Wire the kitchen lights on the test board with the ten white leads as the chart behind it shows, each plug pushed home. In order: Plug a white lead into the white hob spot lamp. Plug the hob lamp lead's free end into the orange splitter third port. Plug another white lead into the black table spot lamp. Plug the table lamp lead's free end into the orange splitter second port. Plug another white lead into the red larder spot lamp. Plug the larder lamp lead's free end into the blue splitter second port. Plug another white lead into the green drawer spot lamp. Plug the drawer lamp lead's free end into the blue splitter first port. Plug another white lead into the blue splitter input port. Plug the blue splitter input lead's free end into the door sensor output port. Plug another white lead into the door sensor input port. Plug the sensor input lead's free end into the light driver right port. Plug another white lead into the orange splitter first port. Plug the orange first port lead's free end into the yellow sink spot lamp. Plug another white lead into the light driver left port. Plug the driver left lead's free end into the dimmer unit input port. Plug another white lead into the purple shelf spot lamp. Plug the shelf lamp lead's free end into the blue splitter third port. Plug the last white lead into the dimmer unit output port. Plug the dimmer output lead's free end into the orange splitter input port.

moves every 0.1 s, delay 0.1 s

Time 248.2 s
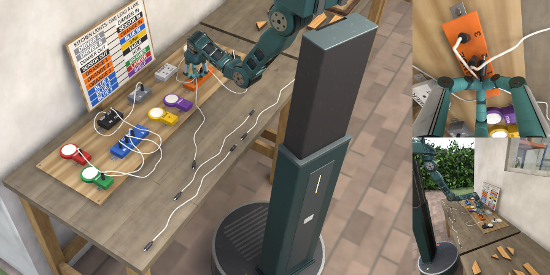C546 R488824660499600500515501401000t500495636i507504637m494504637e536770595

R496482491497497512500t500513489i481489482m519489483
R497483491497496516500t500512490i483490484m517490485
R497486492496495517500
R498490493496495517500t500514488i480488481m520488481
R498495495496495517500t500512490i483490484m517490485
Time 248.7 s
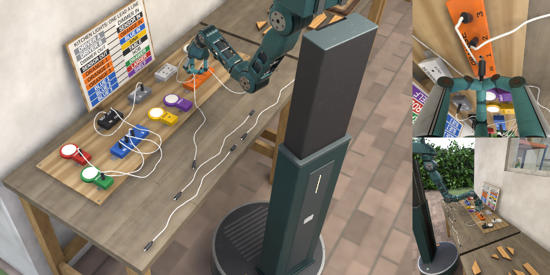C546 R485816656475597494522500402000t500495637i507504637m494504637e543773592

R499500497496495516500
R500503499497496514500
R501503500498498508500
hold
R500500500500500501500
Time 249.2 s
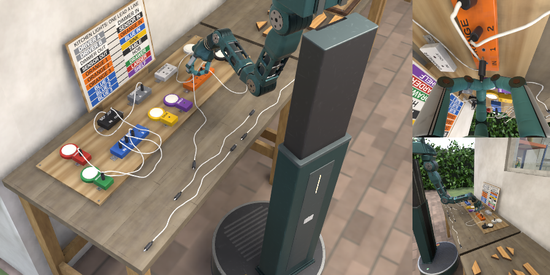C546 R484815654454588487528500404000t500495637i507504637m494504637e549775589

hold
hold
R503505503502500500500
R505510506503501501500
R502510503
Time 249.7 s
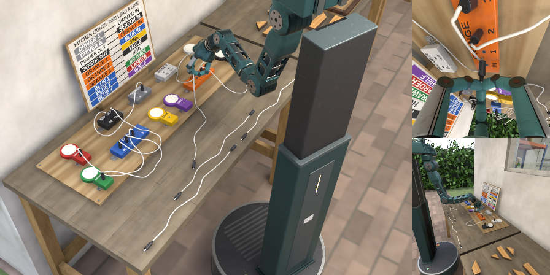C546 R485817655453588489528502404000t500495637i507504637m494504637e550775589

R498507499
R495506498
R496506498
R498503500501500499500
R501501502502500498500
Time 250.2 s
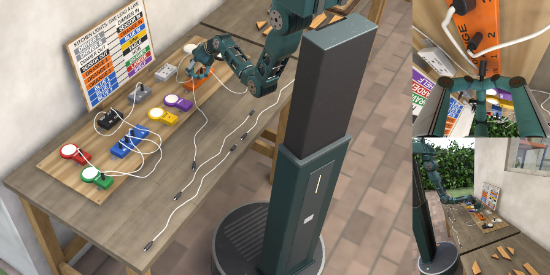C546 R484820655453588490527503404000t500495637i506504637m494504637e550776588

Rt500514488i480488481m520488481
Rt500516485i477487476m523487477
Rt500518483i475486473m525486473
Rt500520480i473484468m527484469
R501501501500501499500t500523476i470483462m530483462
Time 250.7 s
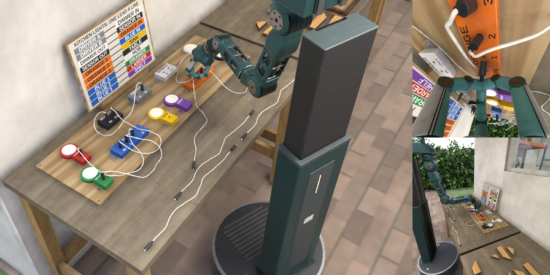C546 R484820655454588491528505404000t500495636i506504637m494504637e550776588

R501501501502501497500
R501501502503501495500m530483463
R501501504504502494500
R502500505506502493500
R502501504506502492500
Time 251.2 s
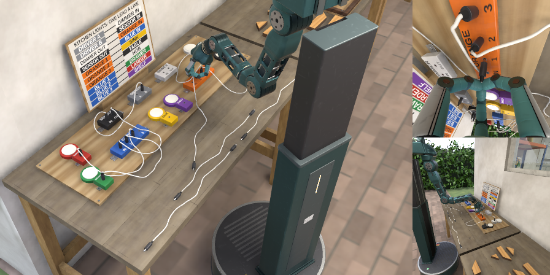C546 R485820657462593499525509404000t500495636i506504637m494504636e549776587

R502502504505502492500
R503502504505503492500
R503503504506503492500
R503503505506502491500
R503504505506502491500
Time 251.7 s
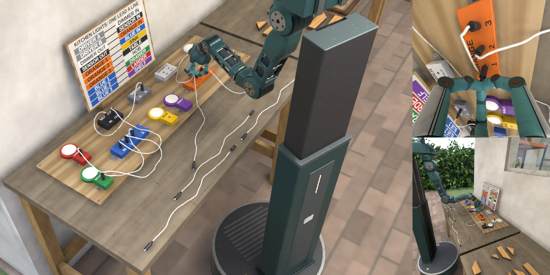C546 R486820659475596509523515404000t500496636i506503637m494504636e547775586

R503505505506502492500
R503505504505502493500
R503505503503502495500
hold
hold
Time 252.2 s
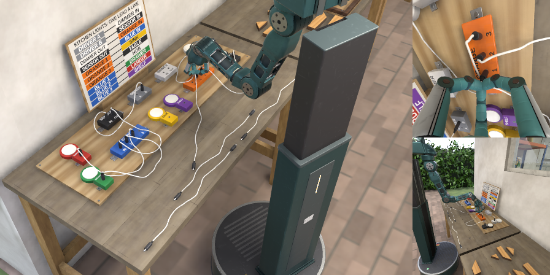C546 R487820661486597519522522405000t500495636i506504637m494504636e544775586

R503505500
R504506500
R504509500
R503513500
R503516500
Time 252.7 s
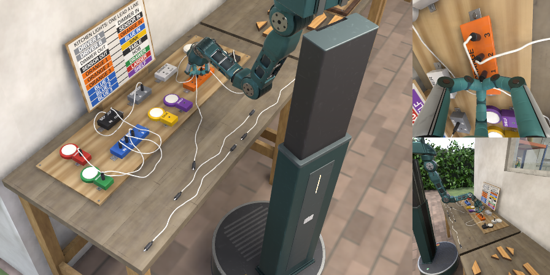C546 R488821661486597519522522405000t500495636i506504636m494504636e545775586

R503520500t500523477
R503520500498500499500
hold
hold
hold
R501507501t500521479i472484466m529483466
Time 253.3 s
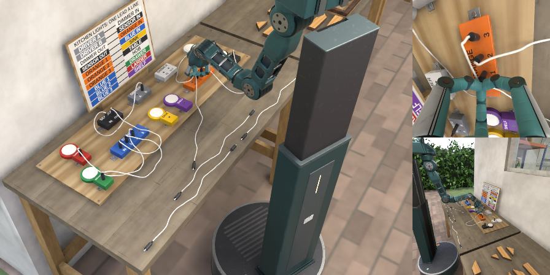C546 R488822661486597520522523405000t500496636i506503636m494504636e545775586

R500500501t500512487i481489479m519489479
R499499501t500495498i499500495m501500495
R500499501t500485500i511506500m489506500
Rt500483502i513507501m488507502
R500497499t500483503i513507502m488507503
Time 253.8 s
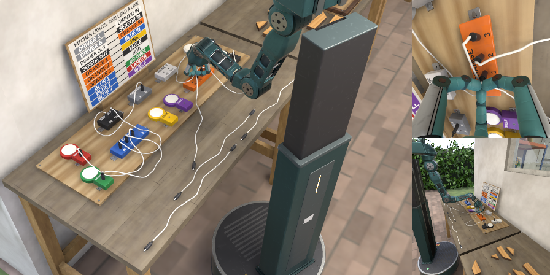C546 R488822661487597518522521405013t500484635i511507634m487508635e545775586

R498489496t500495501i511507503m495503501
R494479490499502499500
R483479473497513497500t500503500i500500501
R472485456495525494500i497498500
R467492448493530493500
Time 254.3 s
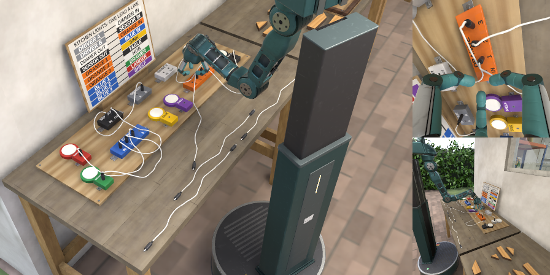C546 R483814653492598516510517402028t500479637i521512637m482511636e541774586

R466496447492530495500m501500500
R467499446492528499500i499499500
R471500445492524504500
R476500445492519511500
R479500443491516518500
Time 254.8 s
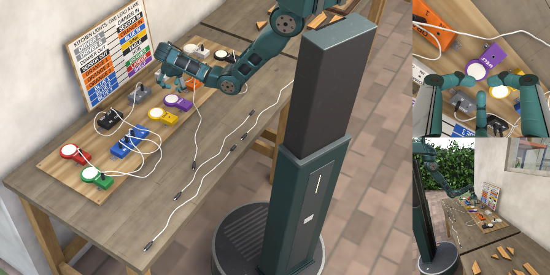C546 R466813623497600505461503408024t500480637i518510636m482510636e522768583

R483501441488517523500
R488501440484520526500
R494501441479524526500
R500502443475527524500
R507502447473529520500
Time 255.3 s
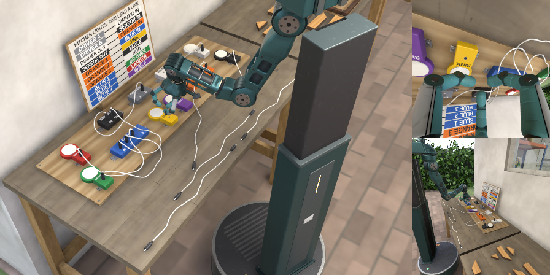C546 R458813591453588488438458434024t500480637i518510636m482510636e533774574

R513502451471530516500
R521501454469531512500
R528501457467531508500
R537501461467531504500
R545500465468530500500
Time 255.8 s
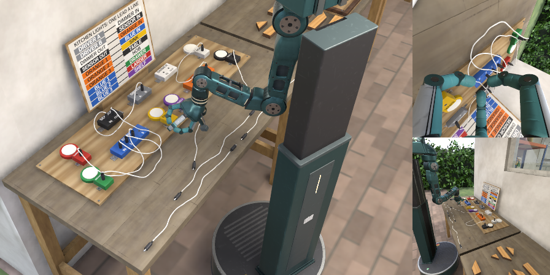C546 R468813566425564483434425507024t500480637i518510636m482510636e559779568

R553500470472527495500
R555500474478523490500
R549499474485515482500
R539498473492508476500
R521499477497504481500
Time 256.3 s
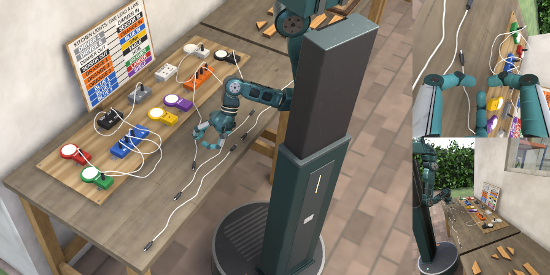C546 R495813550433573488436452560024t500480637i518510636m482510636e587776566

R507501484500503490500
R501501492500501496500
hold
hold
R500500500500500500500 B500500499
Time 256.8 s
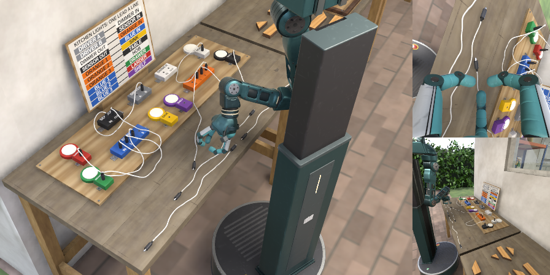C546 R499813544444582489432462563024t500480637i518510636m482510636e583777570

B500500489
R499500500 B500500472
B500500455
B500500448
B500500452
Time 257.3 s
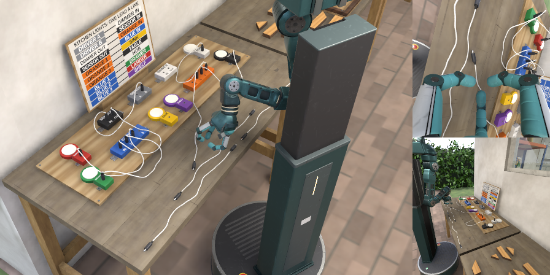C546 R499813551443582495439462569024t500480637i518510636m482510636e584777569

B500500466
B501500485
B509500499
B524500503
B539500503
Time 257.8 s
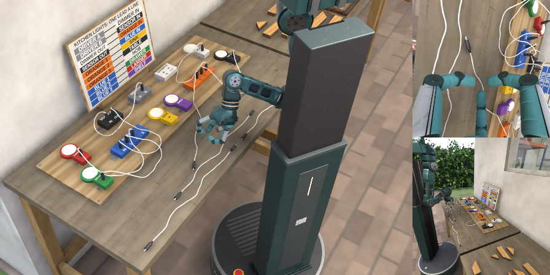C546 R498813559443582500445461574024t500480637i518510636m482510636e585777569

B547500502
B546500502
B536500501
B521500501
hold
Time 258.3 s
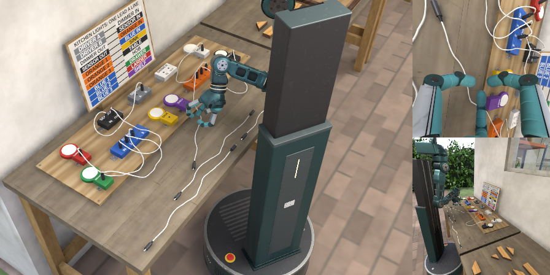C546 R488813582443582499444462574024t500480637i518510636m482510636e576777590

hold
hold
hold
hold
hold
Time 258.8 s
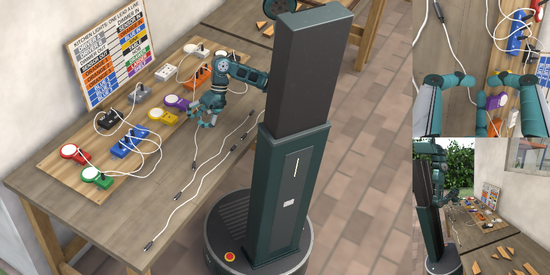C546 R489813580443582499444462574024t500480637i518510636m482510636e576777591

hold
hold
R501499489500502495500
R500500480499505489500
R498502466497510483500
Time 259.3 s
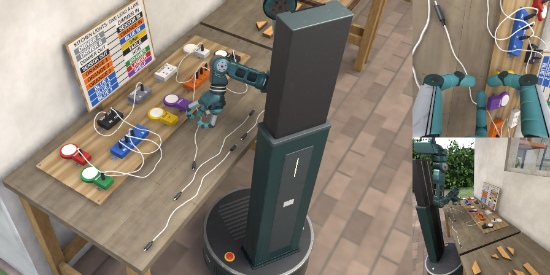C546 R489813577447585501444465575024t500480637i518510636m482510636e574777592

R498506454496514477500
R499515451495514472500
R499522456495512471500
R500521471496508477500
R500516485497504485500
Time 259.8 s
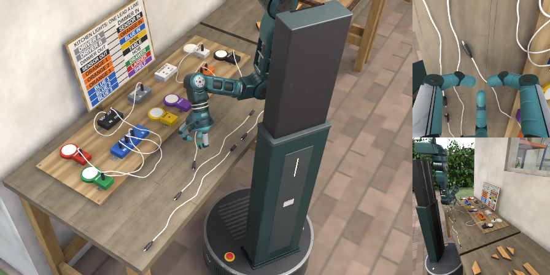C546 R490820555490599502453493588024t500480637i518510636m482510636e550779590

R500509495498502493500
hold
hold
hold
R500510498
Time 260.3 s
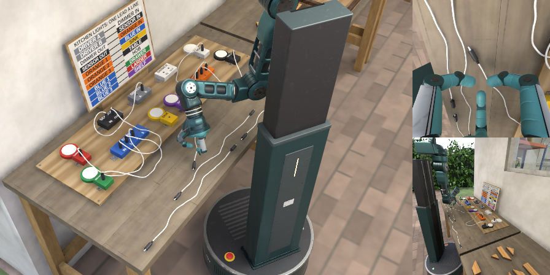C546 R490824552500600500456499590024t500480637i518510636m482510636e544778588

R499520495500501499500
R500526494
R500527495499501500500
R500522498
R500513500
